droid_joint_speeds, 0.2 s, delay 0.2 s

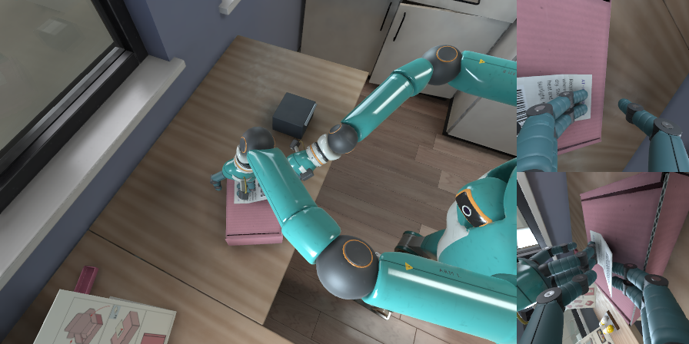R joints 99 21 -88 76 -130 26 61, 585 212 112, 50 67 -54, -45 -33 -83, 17, tips 0 -17 145, 12 17 146, -12 17 147. L joints 100 48 -91 62 -96 72 75, 671 273 102, 30 22 -93, 73 57 37, 43, tips 0 31 145, 12 -29 146, -12 -30 146. Torso joints 473. Base. Camera 388 484 824, 30 -36 -88, -82 -57 -4

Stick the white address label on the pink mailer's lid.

[-0.12, 0.18, 0.11, 0.37, -0.26, 0.19, 0.16, 0.87, 0.000, 0.000, 0.000, 0.000, 0.000, 0.000, 0.000, 0.000, 0.000, 0.00, 0.00, 0.00, -0.01, 0.00, 0.00, -0.01, 0.60, 0.000, 0.000, 0.000, 0.000, 0.000, 0.000, 0.000, 0.000, 0.000, 0.000, 0.000, 0.000, 0.00]
